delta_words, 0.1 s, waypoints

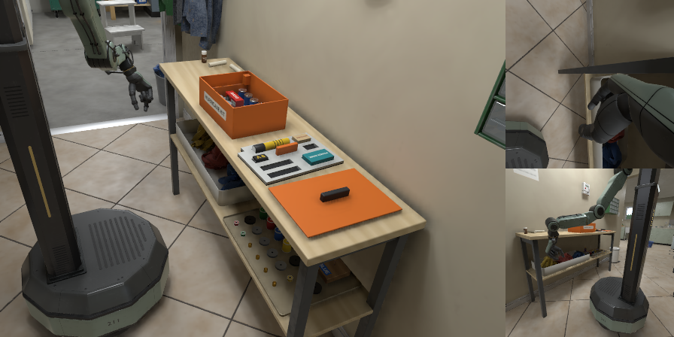R -488 831 1745, 17 78 -60, 50 45 74, 23, tips 19 27 149, 20 85 150, 8 52 90, -13 48 80. Base. Camera 1471, 3 55 83, 100 -6 0

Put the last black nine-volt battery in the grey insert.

R down 3 away 12 tipnear 3 ccw 1 close 1t500500500i500501500m500500500r500500501
